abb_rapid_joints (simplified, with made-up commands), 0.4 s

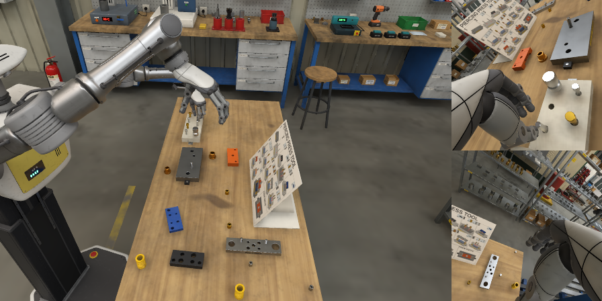R joints 120 23 -68 51 -100 92 -127, 659 130 573, 0 0 -100, 100 0 0, 104, tips 9 -10 133, 25 112 135, 7 113 135, -11 113 131. L joints -14 78 15 63 114 -71 -70, 371 800 99, 0 -1 -100, -87 50 0, 23, tips 15 -31 134, 26 -71 136, 7 -70 135, -11 -44 71. Torso joints 834. Base. Camera 918 -565 1031, -20 75 -63, 96 29 3
T_ROB_R: MoveAbsJ [120.5,22.8,-67.8,50.6,-99.8,91.9,-126.7], v10, fine, tool0;
T_ROB_R: g_MoveTo 103.7;
T_ROB_R: Set_thumb [8.8,-9.9,133.1];
T_ROB_R: Set_index [24.9,112.2,134.9];
T_ROB_R: Set_middle [6.5,112.7,135.3];
T_ROB_R: Set_ring [-11.4,113.1,131.4];
T_ROB_L: MoveAbsJ [-13.7,78.3,14.5,63.5,114.4,-70.7,-69.9], v10, fine, tool0;
T_ROB_L: g_MoveTo 22.9;
T_ROB_L: Set_thumb [15.4,-31.3,134.3];
T_ROB_L: Set_index [25.6,-70.5,135.7];
T_ROB_L: Set_middle [7.2,-70.4,135.2];
T_ROB_L: Set_ring [-10.8,-43.7,71.1];
Set_torso [834.2];
Set_base [0.0,0.0,0.0];

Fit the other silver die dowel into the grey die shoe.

T_ROB_R: MoveAbsJ [120.5,22.6,-67.8,50.4,-99.8,91.9,-126.8], v10, fine, tool0;
T_ROB_L: MoveAbsJ [-12.1,77.0,13.3,62.3,113.1,-70.5,-70.8], v40, fine, tool0;
T_ROB_L: Set_thumb [15.5,-31.4,134.3];
T_ROB_L: Set_index [25.7,-70.8,135.5];
T_ROB_L: Set_ring [-10.8,-43.7,71.2];
Set_base [0.0,0.1,0.0];
